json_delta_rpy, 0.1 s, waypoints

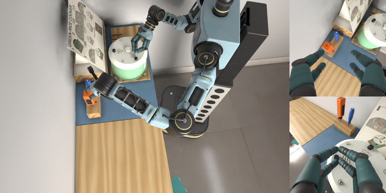R 412 47 1011, 35 66 -66, 89 -46 0, 0, tips 19 -6 131, 19 9 130, -19 9 131, -19 -5 130. L 524 357 1101, 37 -33 -87, -66 -75 0, 63, tips 19 39 131, 19 -40 131, -19 -39 131, -19 40 131. Base. Camera 242 768 1971, 7 -42 -90, -98 -20 2

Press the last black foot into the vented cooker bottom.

{"right": {"position": {"x": -9.4, "y": -35.0, "z": 18.8}, "rotation": {"roll": -0.2, "pitch": 0.3, "yaw": 0.8}, "grip": 0.17, "thumb": {"thumb_x": 0.0, "thumb_y": -17.2, "thumb_z": 0.8}, "index": {"index_x": 0.0, "index_y": 14.7, "index_z": 1.0}, "middle": {"middle_x": 0.0, "middle_y": 13.8, "middle_z": 1.0}, "ring": {"ring_x": 0.0, "ring_y": -16.5, "ring_z": 1.8}}, "left": {"position": {"x": -0.5, "y": 0.4, "z": -0.3}, "rotation": {"roll": 0.2, "pitch": 0.0, "yaw": 0.1}, "index": {"index_x": 0.0, "index_y": 0.3, "index_z": 0.0}, "middle": {"middle_x": 0.0, "middle_y": 0.0, "middle_z": -0.1}, "ring": {"ring_x": 0.0, "ring_y": 0.4, "ring_z": 0.4}}, "base": {"forward": -0.3, "left": 0.0, "turn_left": 0.0}}
